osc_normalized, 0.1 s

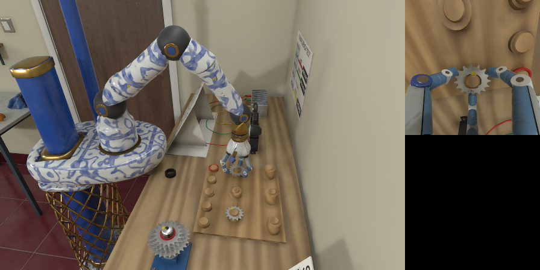R 516 -36 858, 0 0 -100, -63 78 0, 63, tips 0 -40 146, 34 20 146, -35 20 147. Base. Camera 403 -838 1553, -2 84 -55, 100 0 -3

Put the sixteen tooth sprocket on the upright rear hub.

[0.001, 0.000, 0.007, 0.000, 0.000, 0.000, 0.32, 0.000, 0.000, 0.000, 0.000, 0.000, 0.000, 0.000, 0.000, 0.000, 0.000, 0.000, 0.000]
